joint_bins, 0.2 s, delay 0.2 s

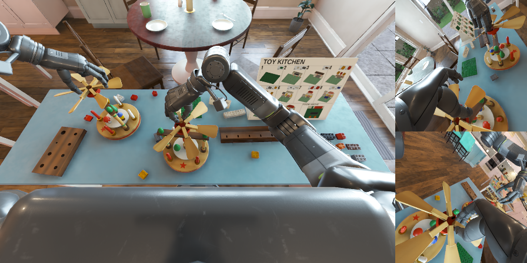R joints 51 14 -52 108 76 -86 -32, 336 67 281, 5 8 -100, -28 96 6, 7, tips 16 34 124, 24 55 126, 6 56 125, -10 43 56, -22 42 51. L joints 60 74 -50 93 111 -77 -51, 432 381 332, 1 0 -100, -43 90 0, 74, tips 15 -2 125, 24 -92 126, 6 -92 126, -10 -40 66, -21 -39 60. Torso joints 373. Base. Head 0 62. Camera 57 3 705, 47 0 -88, 0 -100 0

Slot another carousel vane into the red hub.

128 128 128 128 128 128 128 0 128 128 128 128 128 128 128 128 128 128 128 128 128 128 128 128 128 128 128 128 128 128 198 128 128 128 128 128 128 128 128 128 128 128 128 128 128 128 128 128 128 128 128 128
